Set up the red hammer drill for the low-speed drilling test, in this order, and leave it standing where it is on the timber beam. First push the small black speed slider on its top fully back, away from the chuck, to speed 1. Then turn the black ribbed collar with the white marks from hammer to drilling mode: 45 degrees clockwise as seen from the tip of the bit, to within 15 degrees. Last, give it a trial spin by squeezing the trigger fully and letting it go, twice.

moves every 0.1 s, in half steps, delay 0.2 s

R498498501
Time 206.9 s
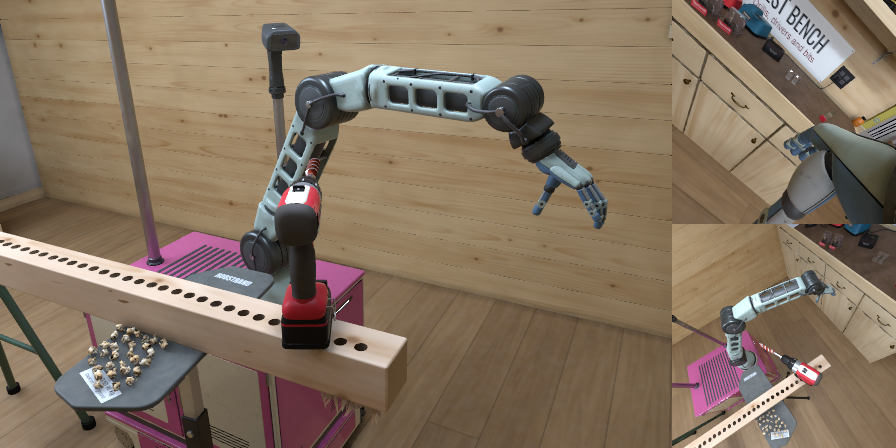C523 R599590473500600500587500451080t513490603i518589604m503590605r489590602l476588586e495551551

hold
Ri501500500r500491501l500498501
Rm501500500r500464495l502480506
Ri502500500m502500500r502447473l505455497
Rr502457456l506449473
Rl503469461
Rl502490471
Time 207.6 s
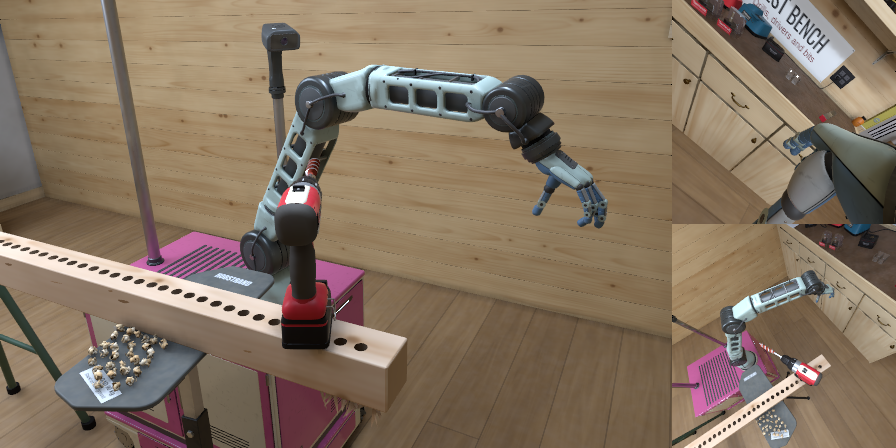C523 R599590473500600500587500451080t513490603i519589604m504590605r489552595l478565591e495551551

Rl500500487
Rr500501496l501500495
R494494502
R486488499502504496500
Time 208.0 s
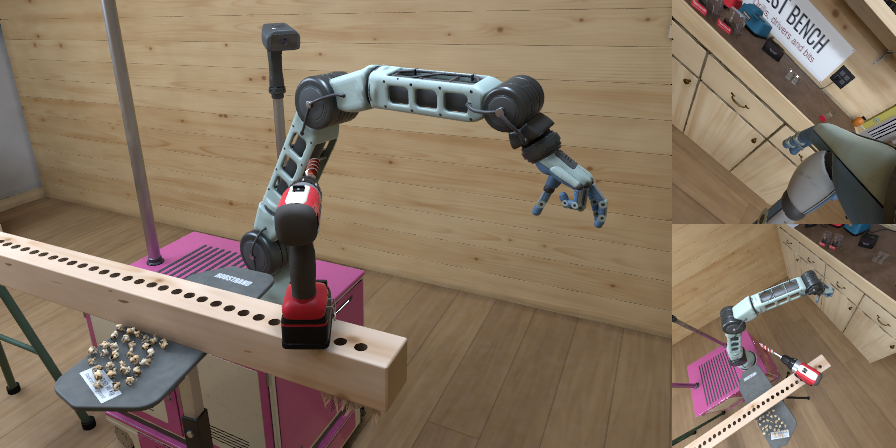C523 R599590473500600500587500451080t513489603i520589604m505590605r491533559l482532553e495551551

R472480495505506493500r500500499
R457472492506510492500
R441460489509514489500
R427450485512516487500
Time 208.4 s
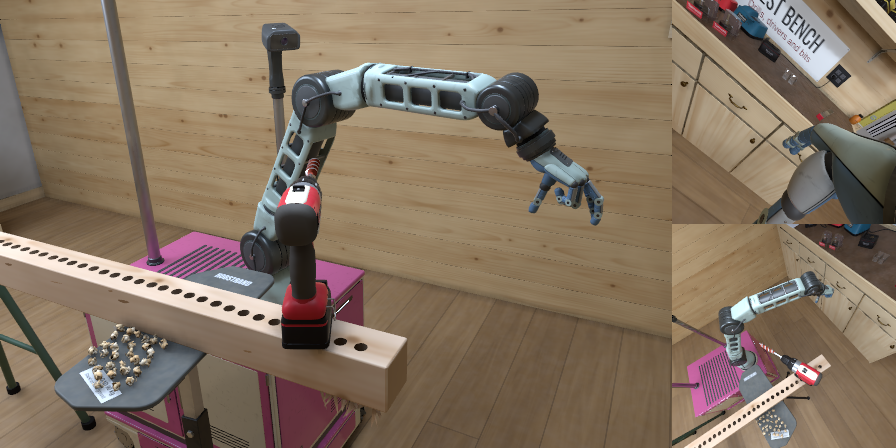C523 R596588473503600502586499448080t513489603i520589604m505590605r491534556l482533550e493550552

R415444483513518484500
R408440481514522483500
R405438481516522481500
R405440481516522481500
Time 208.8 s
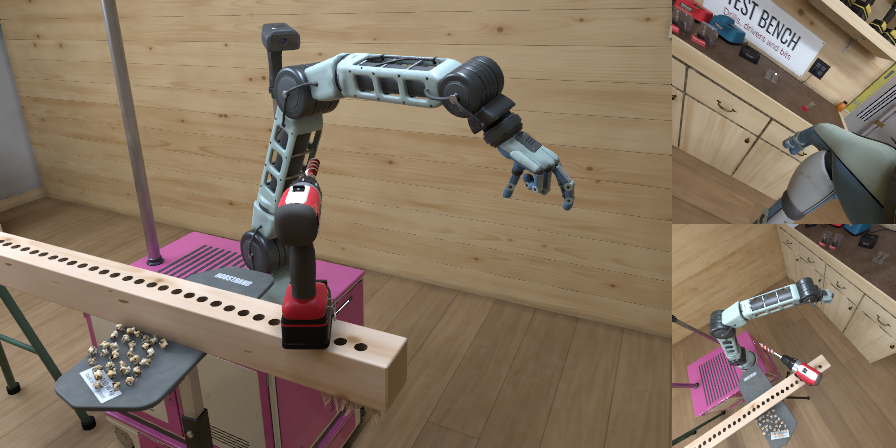C523 R581578469513599509579495438080t513489603i520589604m505590605r491533556l482533550e482546555

R405438481516522481500
R404438482516522481500
R404442479516522481500
R402446480516522481500
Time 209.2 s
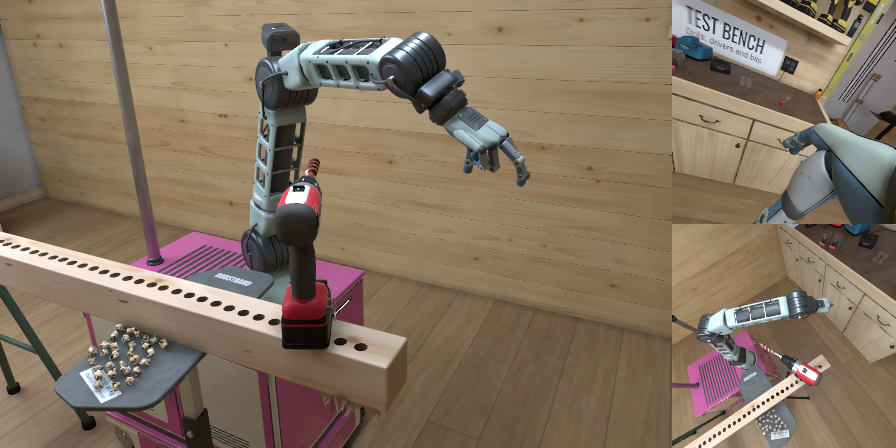C523 R561565465529594518566493425080t513489603i520589604m505590605r491533556l482533550e472542560

R402454480516522481500
R398460479516524481500
R394468477517524480500
R393476478517524480500
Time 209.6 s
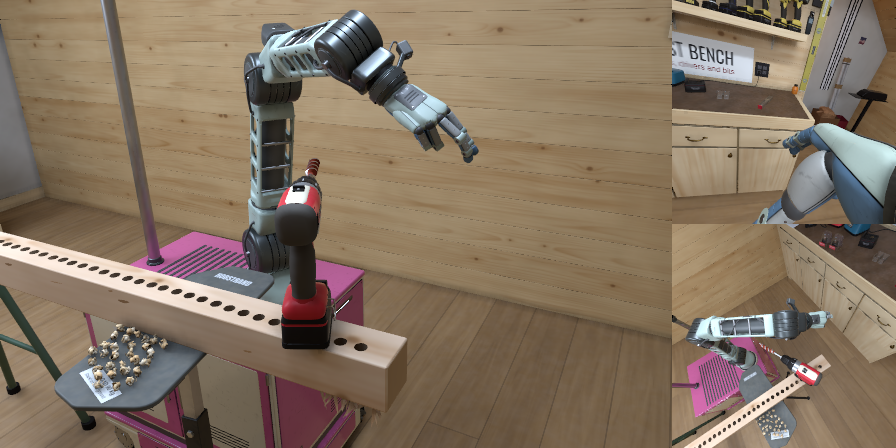C523 R540553460546586522551495414080t513489603i520589604m505590605r491533556l482533550e464540564

R391482477517524480500
R391484480517524480500
R390488478519526479500
R391490477519526479500
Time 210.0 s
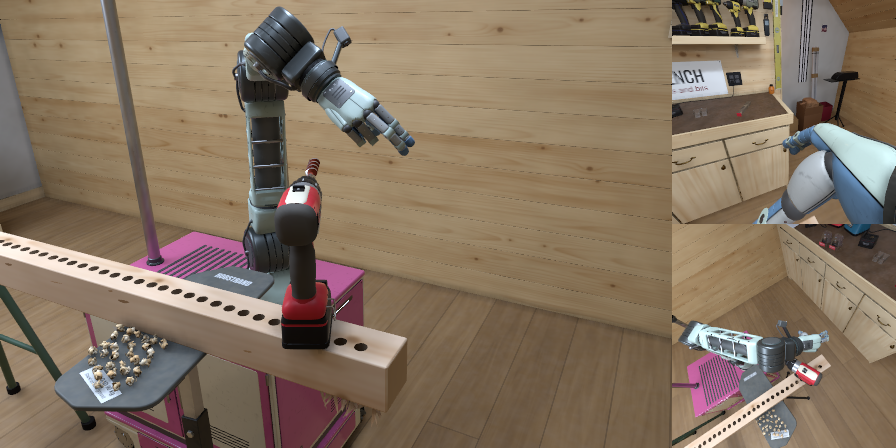C523 R517548454563575523534500406080t513489603i520589604m505590605r491533556l482533550e459539567

R393494475517526480500
R397504477517524480500
R407516479517524480500
R418526483517524480500
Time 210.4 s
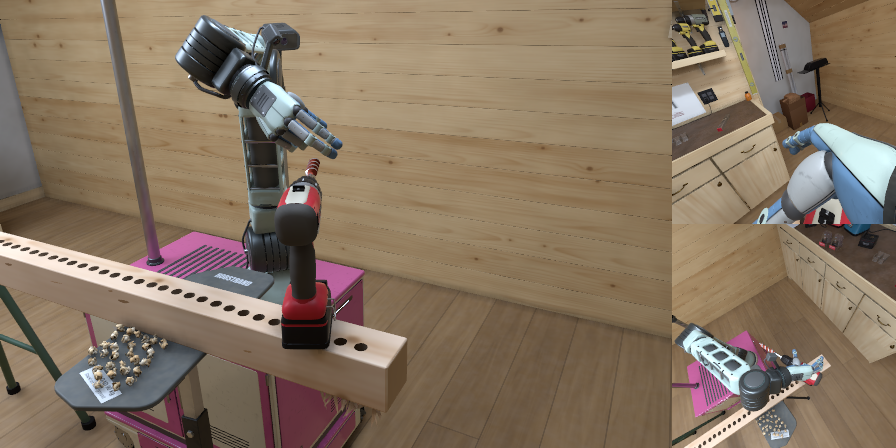C523 R494546449578560519516510402080t513489603i520589604m505590605r491533556l482533550e455539567

R433530486514520483500
R448530489510516487500
R462526493508512491500
R477518498506508495500
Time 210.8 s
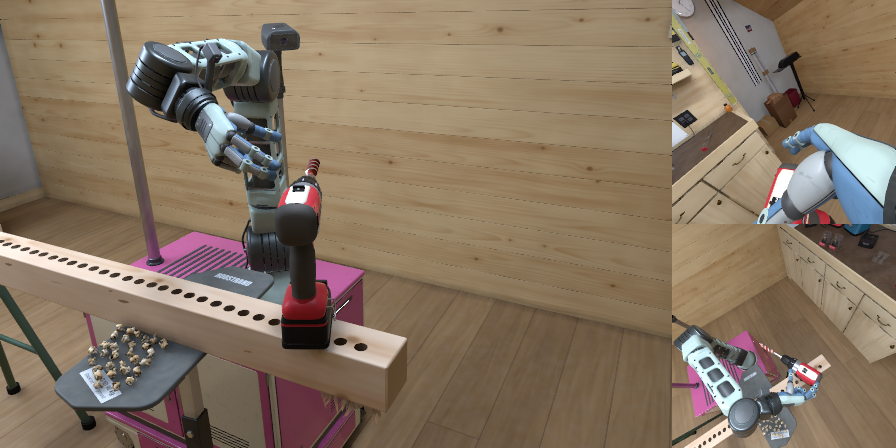C523 R476551444588546511501521402080t513489603i520589604m505590605r491533556l482533550e453539566

R490508501503504497500
R496502501
hold
R500498503500500500500
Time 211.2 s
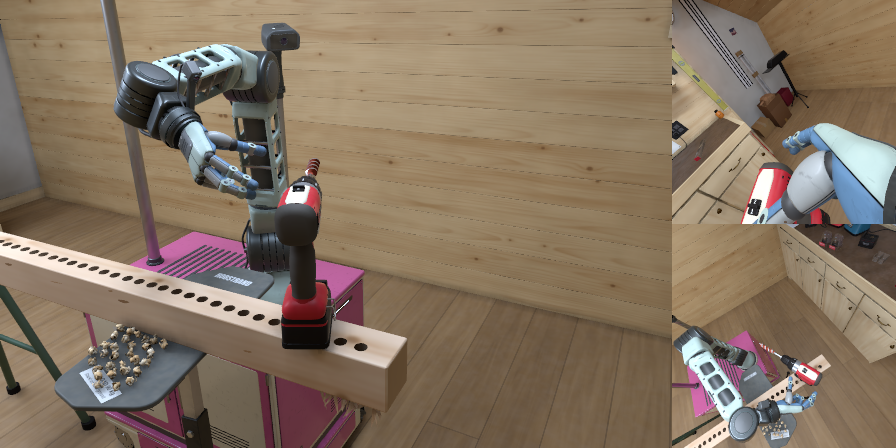C523 R470555442591541507496526403080t513489603i520589604m505590605r491533556l482533550e452539566

hold
hold
hold
R500494506
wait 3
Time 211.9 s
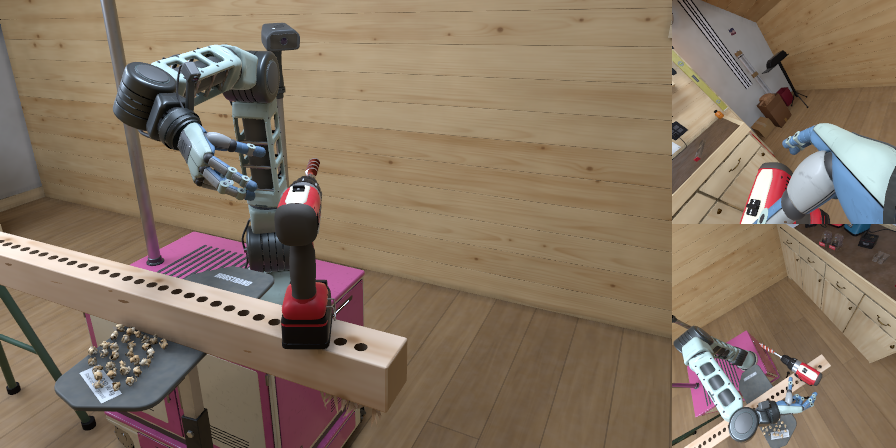C523 R470555442591541507496526404080t513489603i520589604m505590605r491533556l482533550e452539566

R515506496
R532518489
R545530485
R552536487
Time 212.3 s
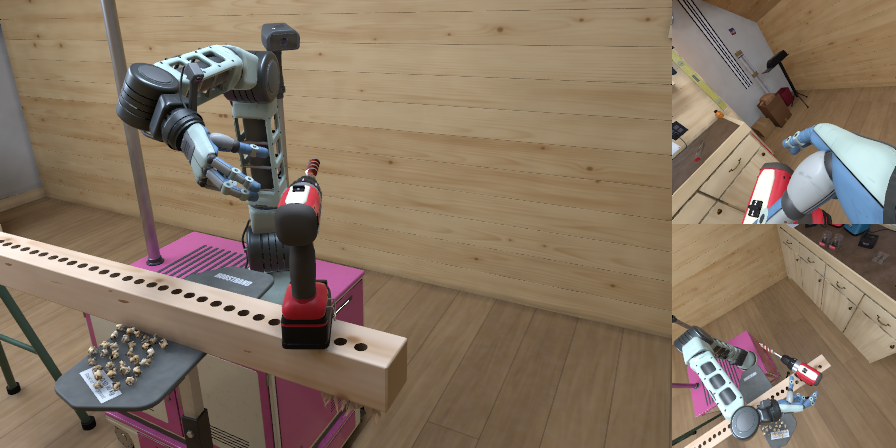C523 R472556441591541507496526404080t513489603i520589604m505590605r491533556l482533550e452539566

R545536494
R531530500
R518520503
R508512504t500504501i500494501m500496500
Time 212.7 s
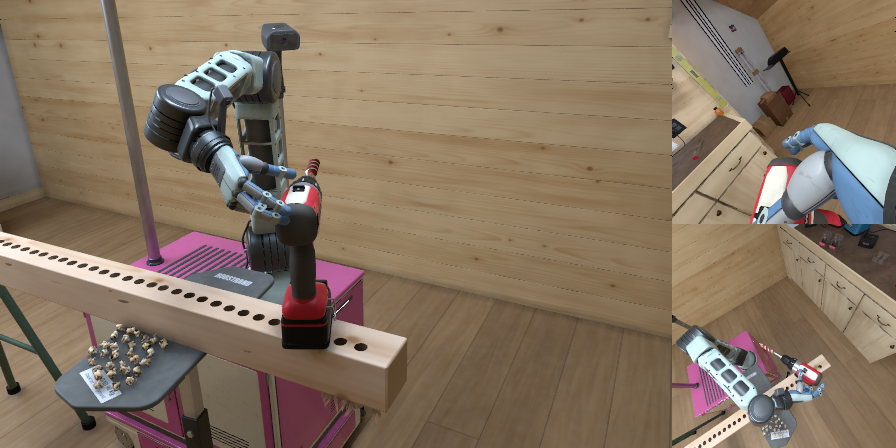C523 R482564438591541507496526404080t513489603i520589604m505590605r491533556l482533550e454540564

R501502502t500512501i500485501m500488500
R499496498t499500500m500488500
R497496497t499499500i500495500m500488500
R497496497t498500500i500501500m501500500
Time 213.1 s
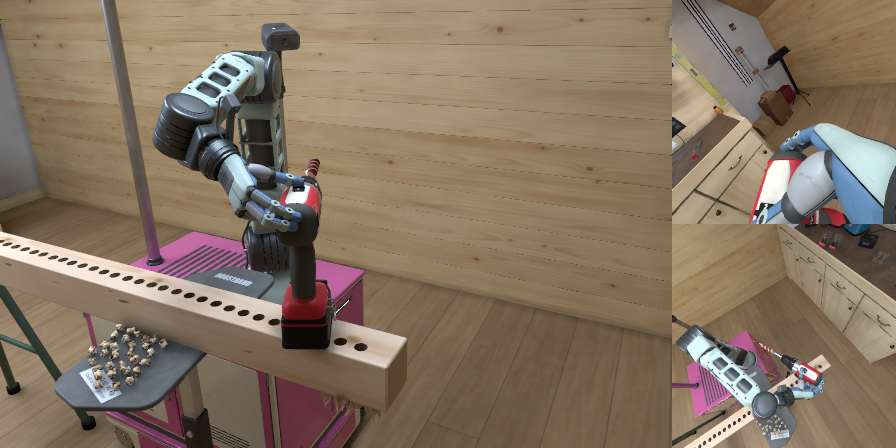C523 R484566438591541507496526404075t514492604i520578606m505582605r491533556l482533550e454540564

R497494497t499513502i500498500m500498500r500500499l500500499
R497494497t499522503i500494500m500496500r500500497l500500498
Rt500525502i499491500m499492499
Rr500500497l501500498
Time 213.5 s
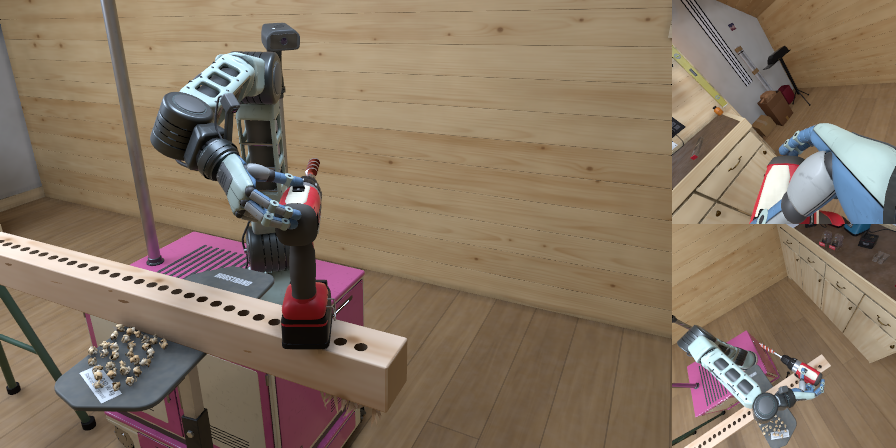C523 R484566437591541507496526404071t514493604i520575605m506578605r491533556l482533550e455540563

Rt499518499i500493499m500492499l501500498
Rt498516499i500493499m500491499r500500498
Rt498517498i500493499m500490499r500500498l500500498
Rt498518499i499493500m500490499r500500498
Rt498514500i500495500m500493500
R498494504t499505500i500498500m500498500r500500501l501500500
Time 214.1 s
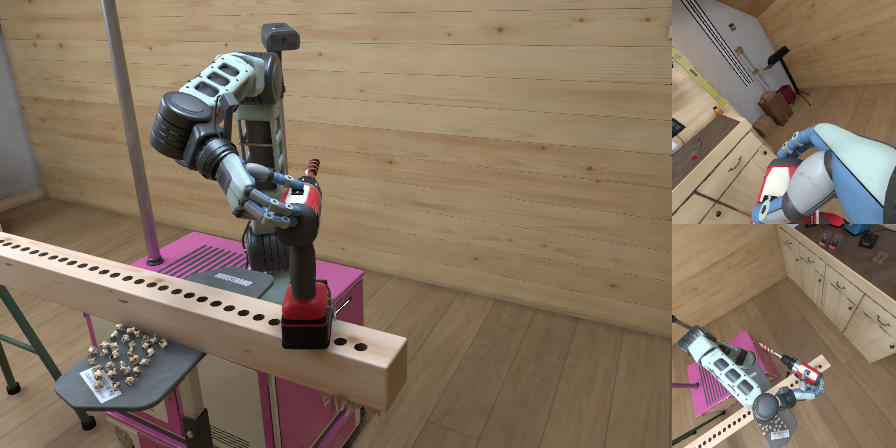C523 R484566437591541507496526404055t515503605i520568605m505574605r492533551l482533546e455540563

R497488505t500499500i500501500m500501500l500500501
R495484507494496502500t500498501i500503500m500502500
R491482505490490506500t501496501i500504500m500503500l500500501
R488476505485482510500t500495500i500505500m500504500
R485470504479478512500t499492499i500514500m500509500r500500501l500500501
